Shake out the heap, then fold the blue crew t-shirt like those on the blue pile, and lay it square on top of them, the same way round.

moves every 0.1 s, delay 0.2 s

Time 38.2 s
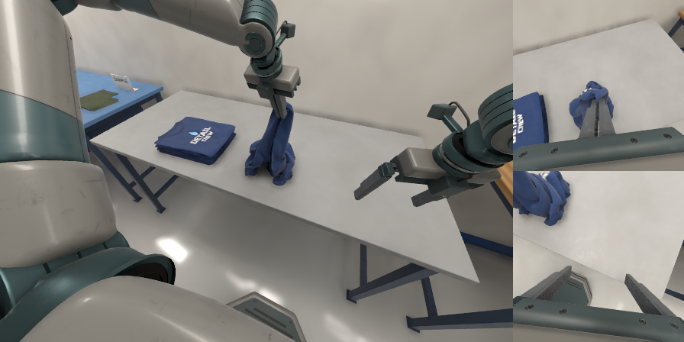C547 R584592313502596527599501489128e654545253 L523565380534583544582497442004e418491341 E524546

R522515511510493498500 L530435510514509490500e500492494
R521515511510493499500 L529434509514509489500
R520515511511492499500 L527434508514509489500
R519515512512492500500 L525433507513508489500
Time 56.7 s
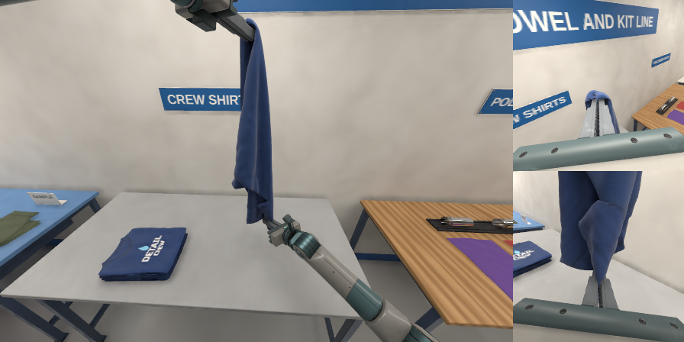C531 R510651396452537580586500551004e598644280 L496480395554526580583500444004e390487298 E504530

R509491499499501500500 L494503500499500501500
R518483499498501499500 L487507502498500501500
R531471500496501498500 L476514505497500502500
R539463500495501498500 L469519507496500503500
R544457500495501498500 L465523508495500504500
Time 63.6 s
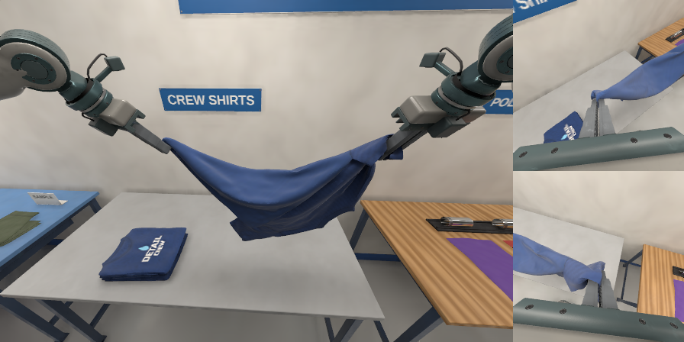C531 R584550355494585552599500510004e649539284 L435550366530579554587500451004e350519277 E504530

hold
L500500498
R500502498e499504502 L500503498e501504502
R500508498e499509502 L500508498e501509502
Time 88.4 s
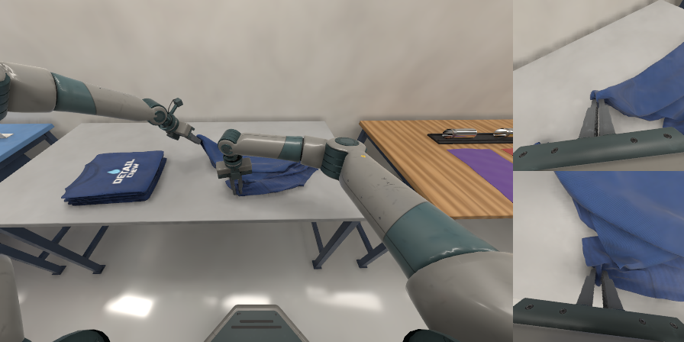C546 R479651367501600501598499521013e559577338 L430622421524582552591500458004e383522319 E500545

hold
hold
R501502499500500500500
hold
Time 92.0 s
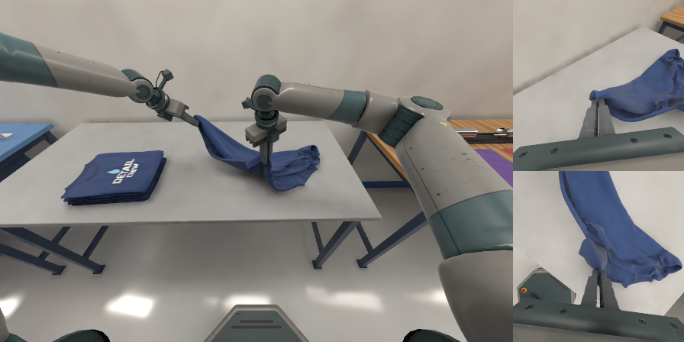C546 R512605373505599516579486560007e591546336 L436591416530575559589500454004e379504306 E500545

R541445514507490494500 L512451501506503496500
R540444514507490494500 L512449501506503496500
R540444515507489494500 L512448502506503497500
R539443515507489494500 L512446502507503497500
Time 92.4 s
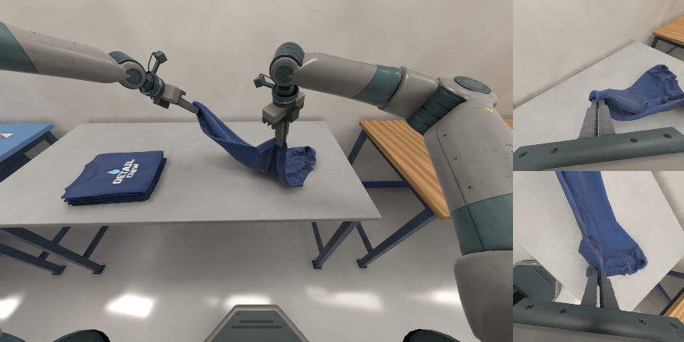C546 R525588378508597525571477567006e600535332 L439577417535569563587500452004e376502302 E500545

R538442515507489494500e520463481 L513445503507503496500
R537441514507489495500e519457478 L513445503507502496500
R535440513507489494500 L513444503507502496500
R533438512508490494500 L513442502507502496500
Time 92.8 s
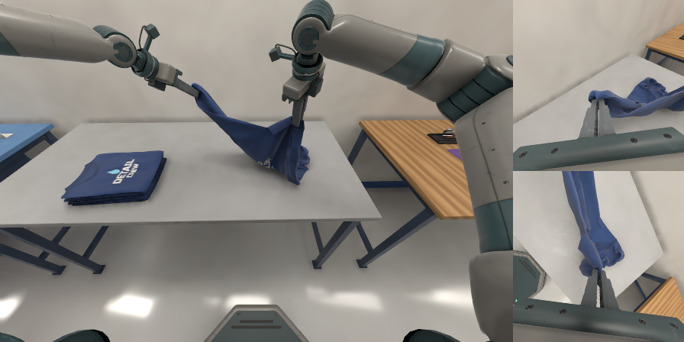C546 R538570383510594533560468573006e607524326 L443560418539563567586500449004e375499299 E500545

R531437510508490493500 L514442503508503496500
R529436510508491493500 L513442504508503495500
R527435509508491492500 L514440504508503495500
R526435508508492492500e502470484 L513439504508502494500
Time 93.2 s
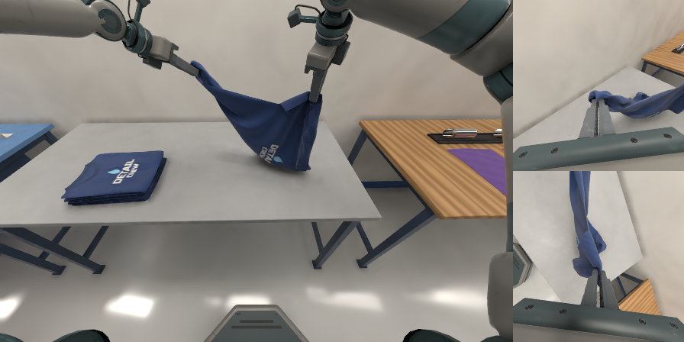C546 R548551387512590541549458576006e611514320 L447542419543556570585501447004e375497298 E500545

R525434508508492492500e501462478 L514439504508502495500
R524433507508492492500e499461477 L514438505508502494500
R523432507508492492500e497466480 L515438505508502495500
R522432506508492492500e495472484 L514437506509502495500
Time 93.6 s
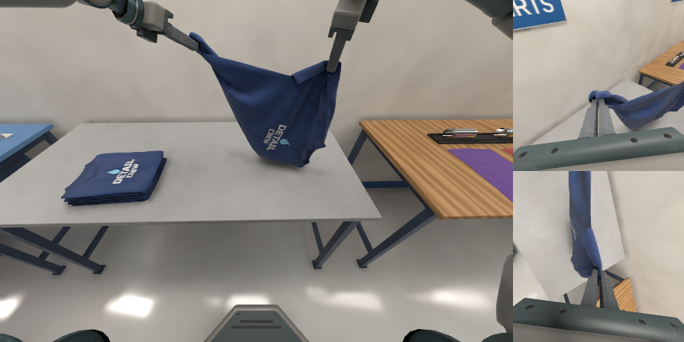C546 R556530391515585550538449577006e612503313 L451523421548548573584500445004e376495297 E500545

R519434506508492492500e493475487 L514439506508502495500
R516444504507493493500 L512447505507501495500
R511456502505495495500 L510458503506501496500
R507473501504497497500 L506474501
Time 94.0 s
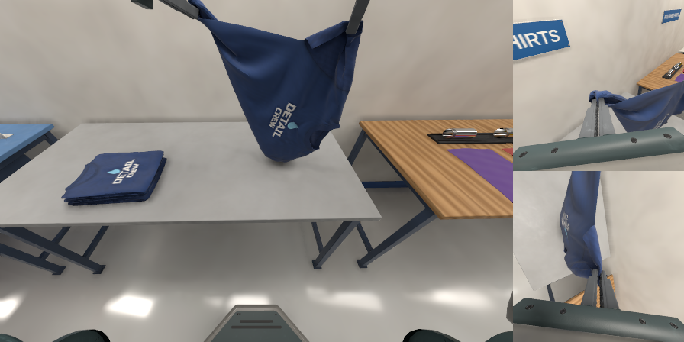C546 R563509393517580558526440575006e611494308 L456504424552539576582501443004e380493299 E500545

R503485500 L503486500
hold
hold
hold
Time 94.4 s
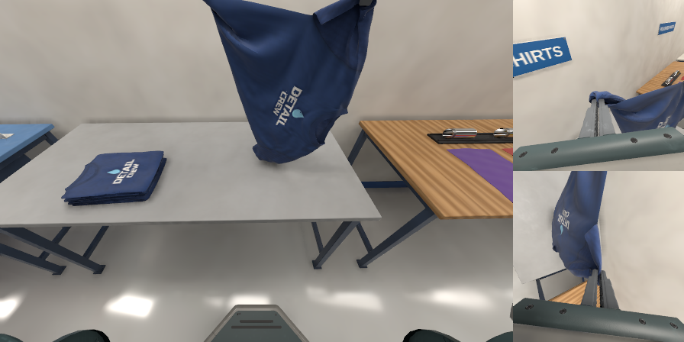C545 R565500394517577562522436574006e610492307 L458495424553534577582501443004e381492299 E500545

hold
hold
hold
R501498498 L500498498
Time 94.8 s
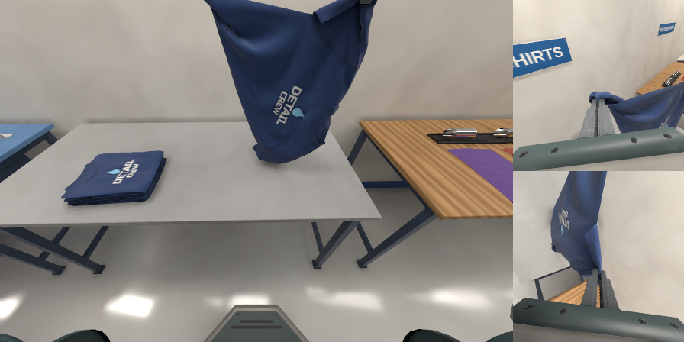C546 R565500394517577562522436574006e610492306 L458495425553534577582501443004e381492299 E500545

R500494498e498495502 L500493498e502497504
R500487498e498488502 L500486498e502490504
R500478498e497479502 L500478498e502481504
R500471498e496474502 L500471498e503476504
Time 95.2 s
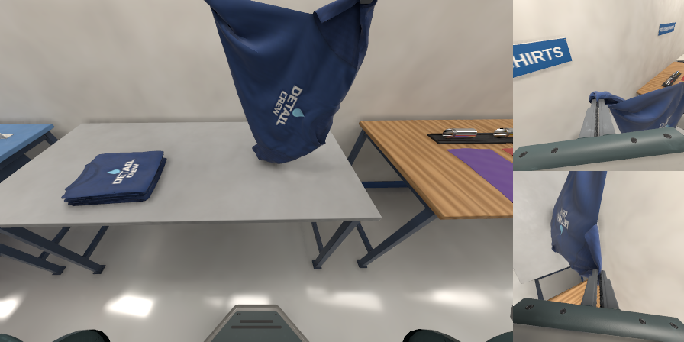C546 R565500394517577562522436574006e610491306 L458495425553534577582501443004e381491299 E500545

R501466498e495471502 L500466498e504474504
R501467498e495471502 L501466498e504474505
R501469499e496472502 L501469498e503475505
R501472499500500500500e498474503 L501472498e502476504
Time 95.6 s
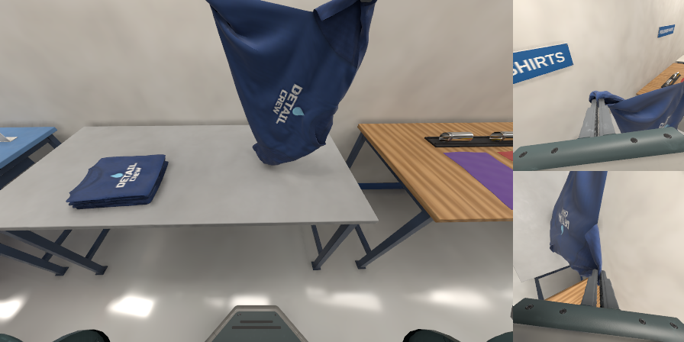C546 R565499394517577562521436574006e609490306 L457494425553534577582501443004e382490299 E500545

R501472499e498474503 L500473498e501476504
R500472498e498474503 L500472498e501475504
R500471498e498473502 L500471498e502475504
R500472498e498474502 L500471498e502475504
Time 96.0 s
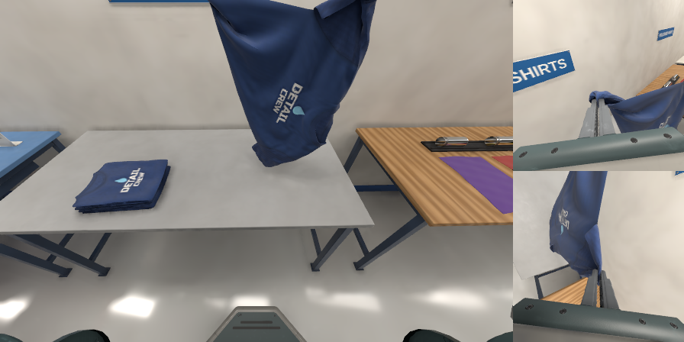C546 R565498394517577561522436574006e609490306 L458494424553534577582501443004e382490299 E500545

R501473498e499474502 L501472498e502476504
R501472498e498474502 L501472498e502475504
R501472498e498474502 L501472498e502476504
R500472498e498475503 L500473498e502476504
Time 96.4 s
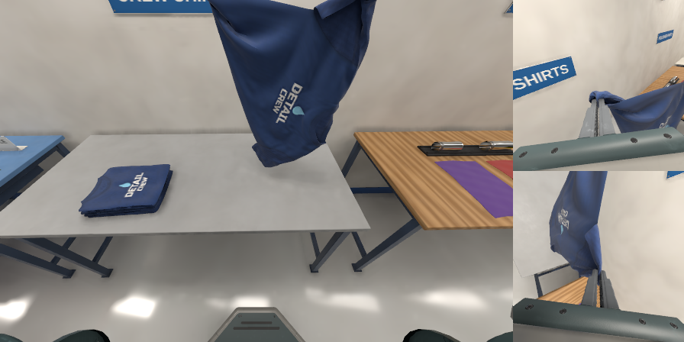C546 R565498394517577562522436574006e609490306 L457493424553534577582501443004e382490299 E500545

R500475498e499476503 L500475498e501477504
R500481498e501479503 L500481498e499479504
L500488498
hold
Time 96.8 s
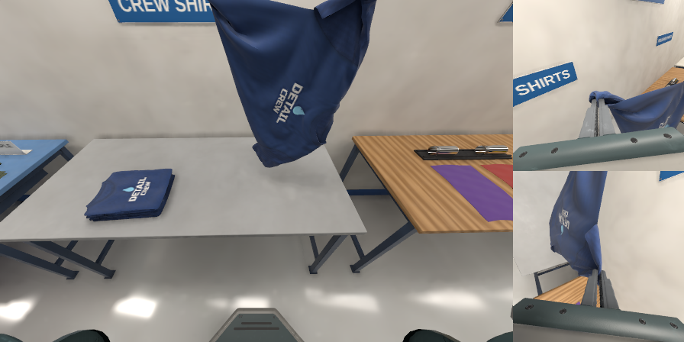C546 R565498394517577562522436574006e609490306 L458494424553534577582501443004e382491299 E500545

hold
R500498499
hold
hold
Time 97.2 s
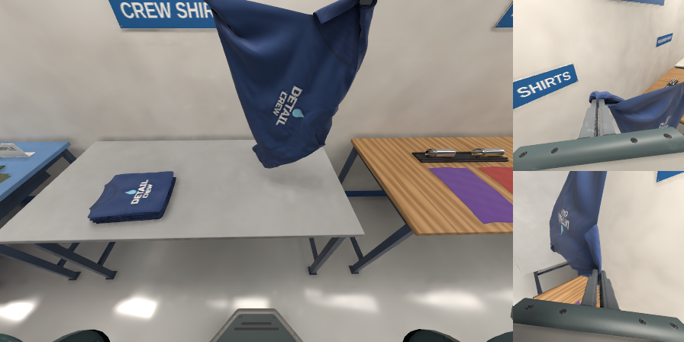C545 R565500394517577562522436574006e610492306 L457495424553534577582501443004e381492299 E500545

hold
E500498
E500486
E500468
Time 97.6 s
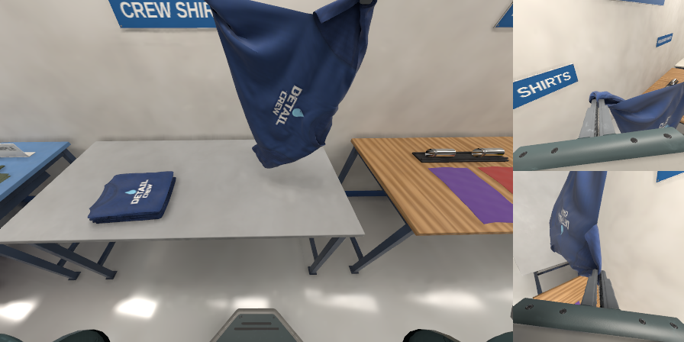C545 R565500394517577562522436574006e610492306 L457495424553534577582501443004e381492299 E500545

E500457
E500463
hold
hold
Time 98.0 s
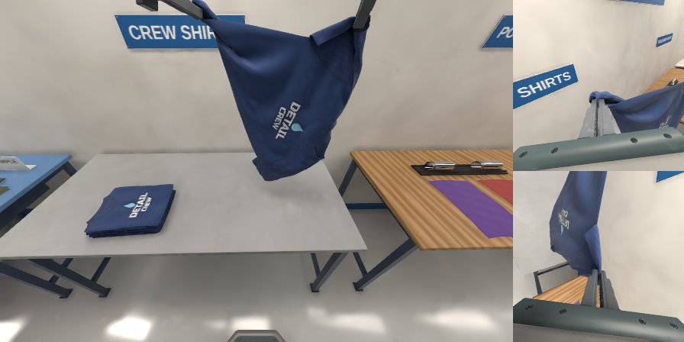C539 R565502393517577562522436574006e610494305 L458498423553534577582501443004e381494298 E500538

hold
hold
hold
hold
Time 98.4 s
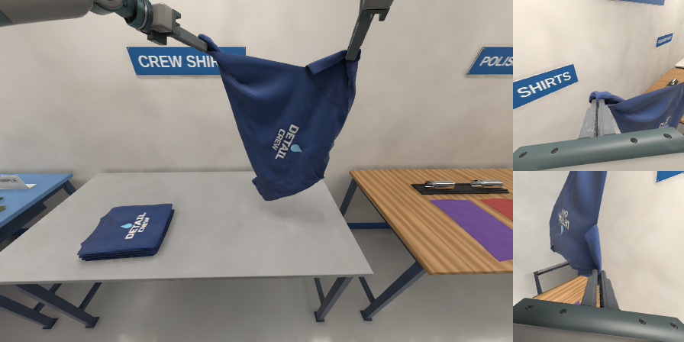C536 R565504392517577562522436574006e610495304 L458499423553534577582501443004e381496297 E500535

L500499498498499497500
L500499498495496493500
L500499498492493488500
L500499498490491485500
L500499498489490483500
L500499498488490482500
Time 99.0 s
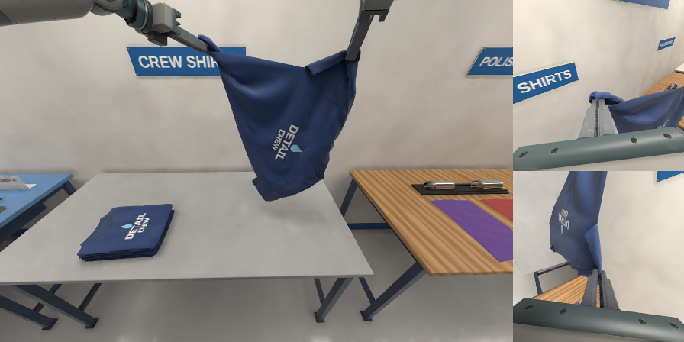C536 R565504392517577562522436574006e610495304 L458499423553534578584491447004e382494296 E500535

L500500498487489482500
L499500498487489482500
L499500498487489482500e507494501
L499500499487489482500
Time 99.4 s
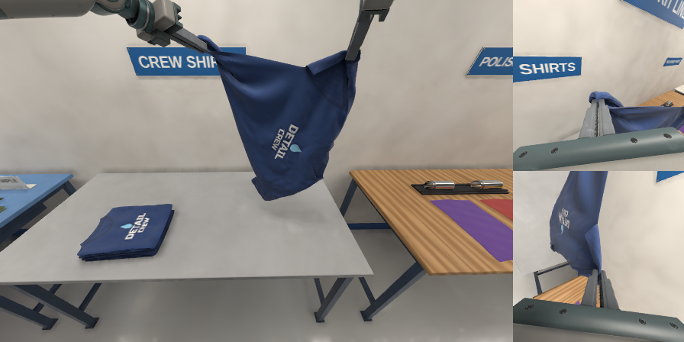C536 R565504392517577562522436574006e610495304 L457499423550535579586468460004e384490294 E500535

L500499498487489482500e505499503
L499500499487488482500
L499500498487488481500e505500503
L499500498487488481500
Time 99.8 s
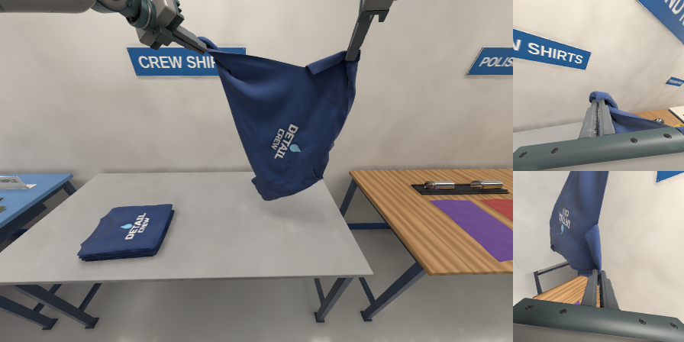C536 R565504392517577562522436574006e610495304 L457500423548537580581446476004e386488294 E500535

L500500498488489481500e502503506
L500500498488489482500e502504507
L500500498488489482500e501506508
L499500498487489482500
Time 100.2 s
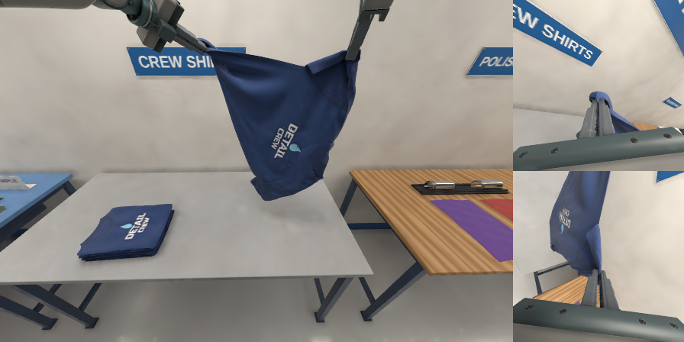C536 R565504392517577562522436574006e610495304 L457500423545539580570428495004e386487294 E500535

L499500498487489482500e502506508
L500500498487489481500
L500500498488489482500e501507509
L499500498488489481500e502507509
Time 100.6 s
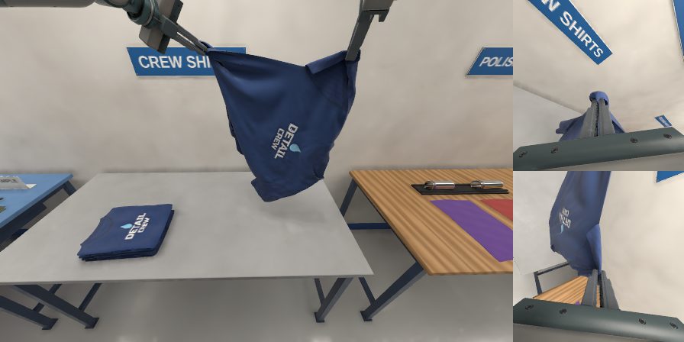C536 R565504392517577562522436574006e610495304 L457501423544541580554417514004e387488295 E500535

L499500498488489482500e502508509
L499500498487488481500e502507509
L499500498487489482500
L500500498488489482500e503506509
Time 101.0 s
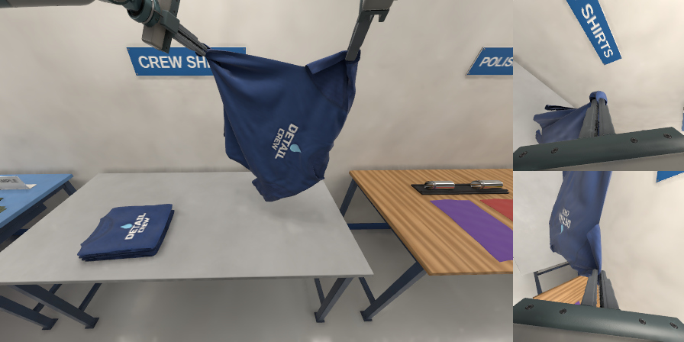C536 R565504392517577562522436574006e610495304 L456501423542544579533411531004e387490296 E500535

R501499498 L500500498490491485500
L500500498492493488500e502506508
L500499498495495493500
hold
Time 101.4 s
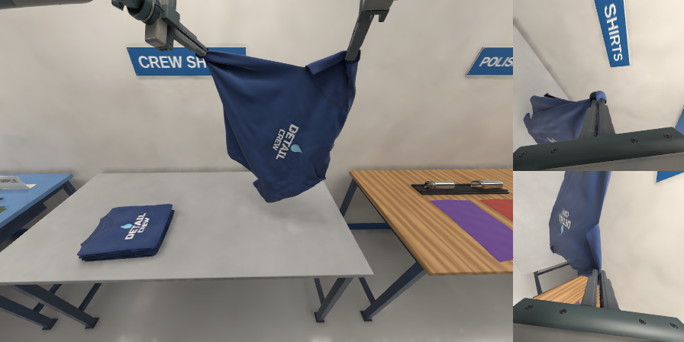C536 R565504392517577562522436574006e610495304 L456501423542546578512412546004e387491298 E500535

hold
hold
hold
L500499498
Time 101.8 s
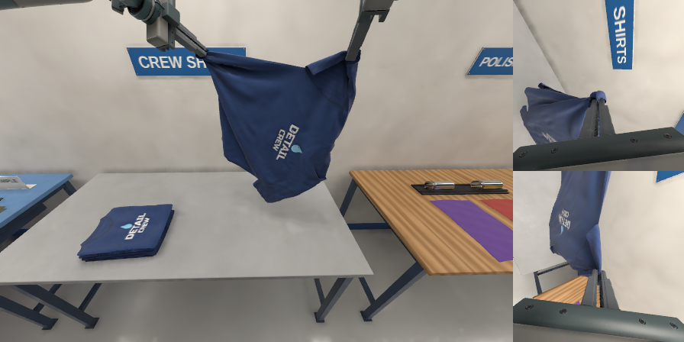C536 R565504392517577562522436574006e610495304 L456502423541547578506413549004e387491298 E500535

hold
hold
hold
hold
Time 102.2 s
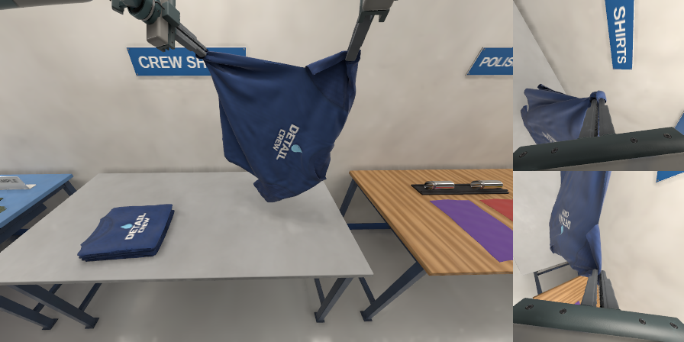C536 R565504392517577562522436574006e610495304 L456502423541547578506413549004e387491298 E500535

hold
hold
hold
R500499498
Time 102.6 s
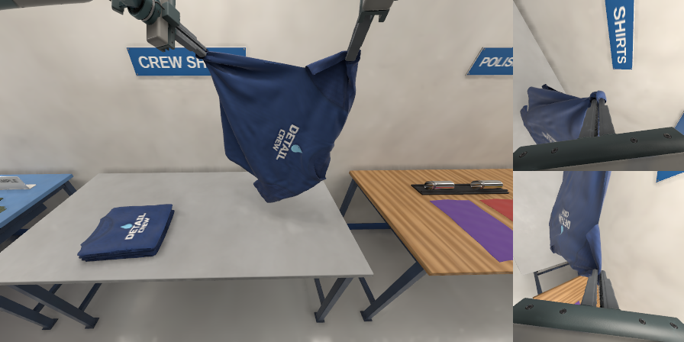C536 R565504392517577562522436574006e610495304 L456502423541547578506413549004e387491298 E500535

hold
hold
hold
hold
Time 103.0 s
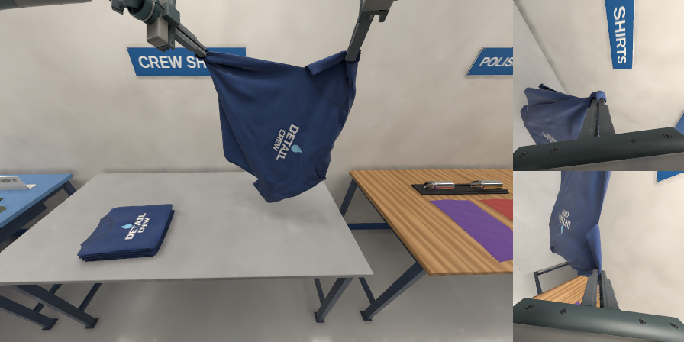C536 R565504392517577562522436574006e610495304 L456502423541547578506413549004e387491298 E500535

hold
hold
hold
hold
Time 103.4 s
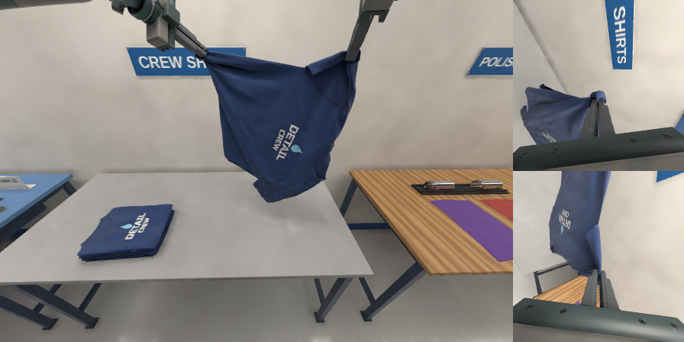C536 R565504392517577562522436574006e610495304 L456502423541547578506413549004e387491298 E500535

hold
hold
hold
hold
hold
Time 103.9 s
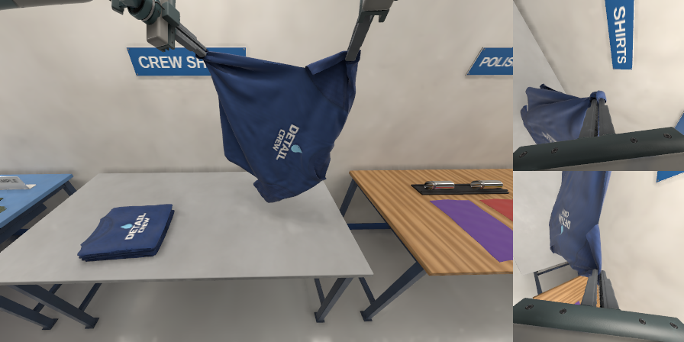C536 R565504392517577562522436574006e610495304 L456502423541547578506413549004e387491298 E500535

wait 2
R498513498 L500530498
R496519499 L500554498
R495491500 L500541498
R494458501 L500514498
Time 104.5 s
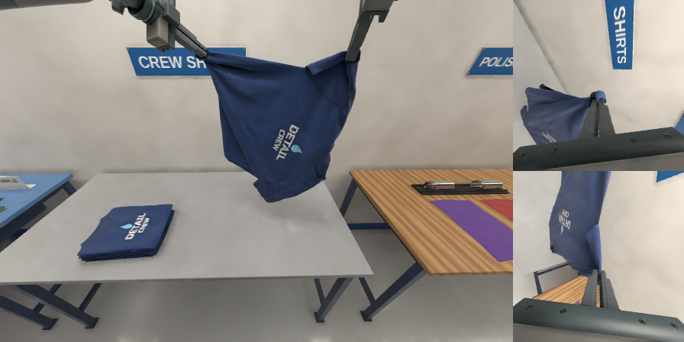C536 R565505392517577562522436574006e611497305 L456505423541547578506413549004e385492298 E500535

R493476499 L500532498e494512506
R494515496e502507504 L499569496
R496509498e500504503 L500552497
R499466502e477482498 L502495499
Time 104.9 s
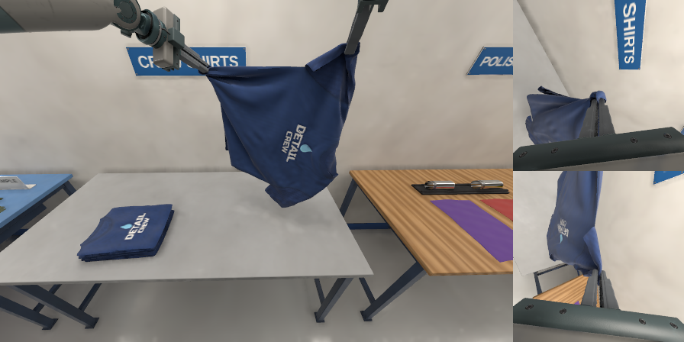C536 R563500392517577561522436574006e607494305 L456517423541547578506413549004e383495298 E500535

R499443500 L503461499
R499484495 L500494496
R499539494 L499544495
R501533498 L500534498
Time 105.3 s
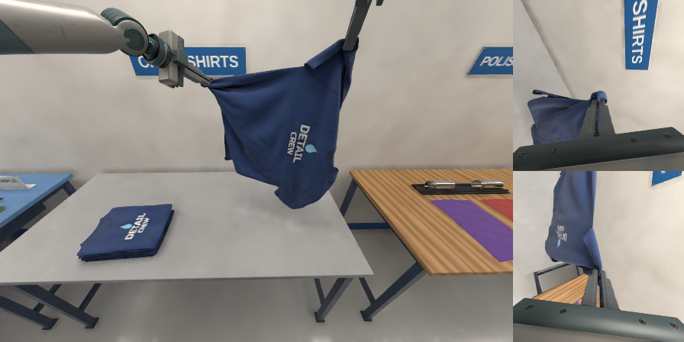C536 R562493393517577561522437574006e602489303 L456520423541547578506413549004e382495297 E500535

R503483502e488492500 L502483501
R502440501e464469493 L502439500
R499441495 L500442495
L498465492
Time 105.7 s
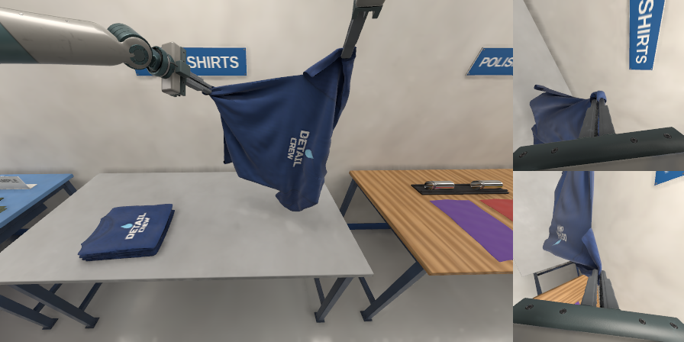C536 R562498393517577561522436574006e602490304 L456526423541547578506413549004e382495297 E500535

L499487495
L501496500
hold
hold
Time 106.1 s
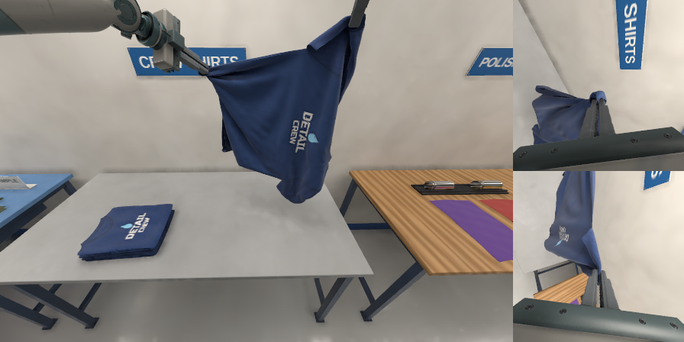C535 R562486393517577561522436574006e598486304 L456514423541547578506413549004e384494298 E500535

hold
hold
hold
hold
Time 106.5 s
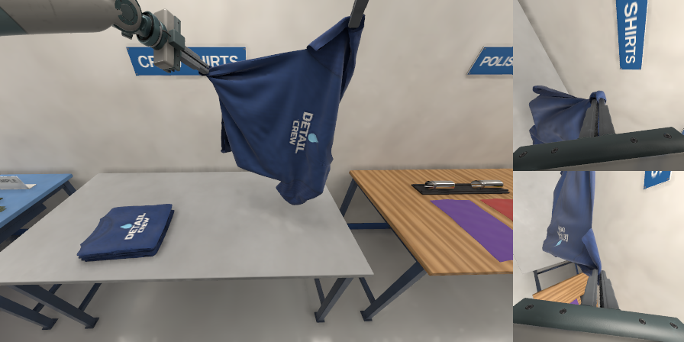C536 R562486393517577561522436574006e598486303 L456514423541547578506413549004e384494297 E500535

R500498497 L499498497
hold
R500498497
hold
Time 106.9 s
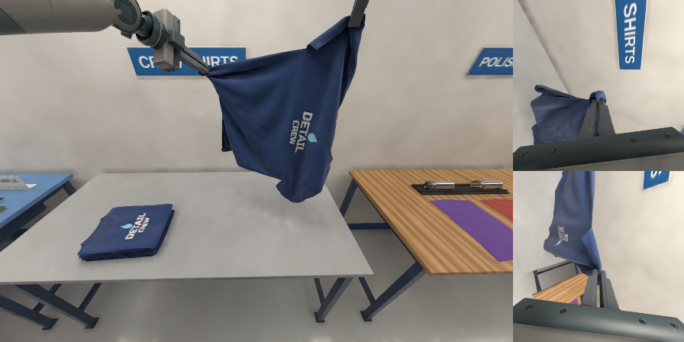C536 R562486393517577562522436574006e598486303 L456514423541547578506413549004e384494297 E500535

L500498497
hold
hold
hold
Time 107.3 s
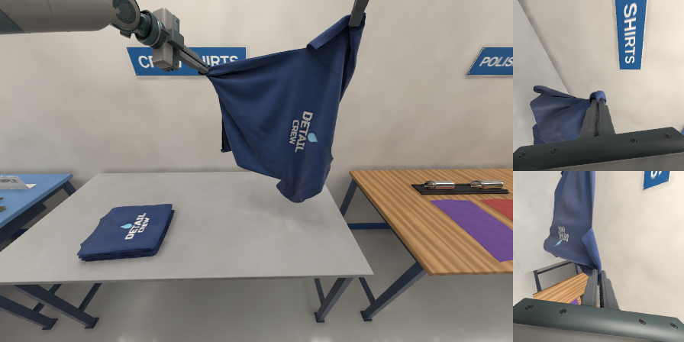C536 R562486392517577562522436574006e598486303 L456514422541547578506413549004e383494297 E500535

hold
hold
hold
hold
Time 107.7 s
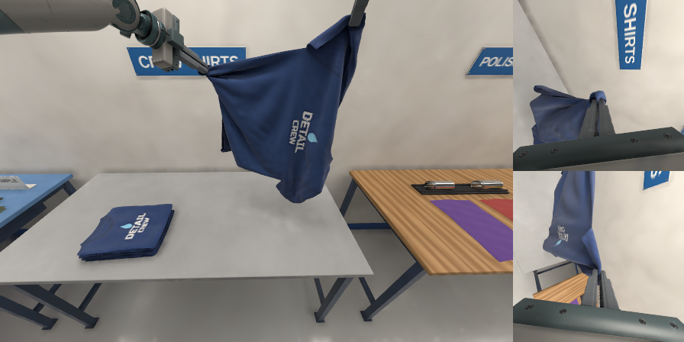C536 R562486392517577562522436574006e598486303 L456514422541547578506413549004e383494297 E500535

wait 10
B503500500
B510500500
B520500500
B529500500
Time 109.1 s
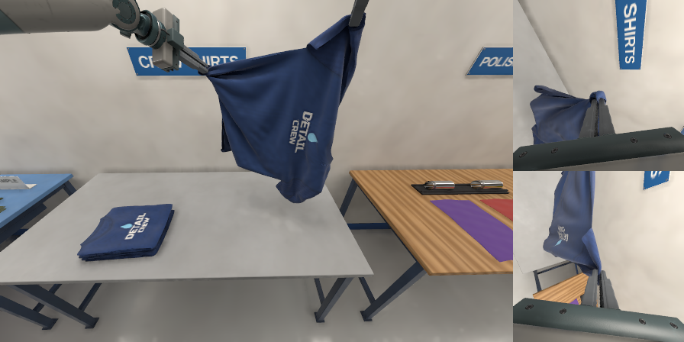C535 R562485392517577562522436574006e598486304 L456513422541547578506413549004e383494299 E500535

R501502505 B537500500
B543500499
B547500499
B549500500
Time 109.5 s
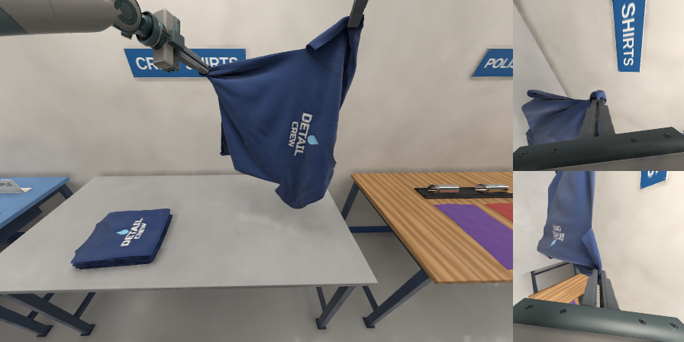C535 R562486393517577562522436574006e597486307 L456514423541547578506413549004e384494301 E500535

B551500500
B550500499
B548500499
B544500500
